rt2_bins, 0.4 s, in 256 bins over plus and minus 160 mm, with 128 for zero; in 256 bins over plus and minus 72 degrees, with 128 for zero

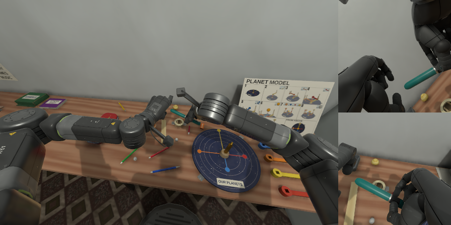R 499 -9 164, 7 39 -92, 96 -28 -4, 4, tips 17 33 107, 19 59 109, 7 45 63, -10 43 56, -21 42 51. L 510 84 205, 68 -9 -73, -67 33 -66, 16, tips 17 -25 106, 17 -68 107, 6 -44 72, -10 -40 65, -21 -40 58. Head 9 38. Camera 138 14 554, 70 12 -70, 15 -99 -2

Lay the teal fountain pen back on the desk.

0 128 128 128 128 128 128 255 128 128 128 128 128 128 128 128 128 128 128 128 128 128 128 128 120 125 128 128 128 208 128 130 128 128 128 128 128 128 128 128 129 129 128 128 127 128 128
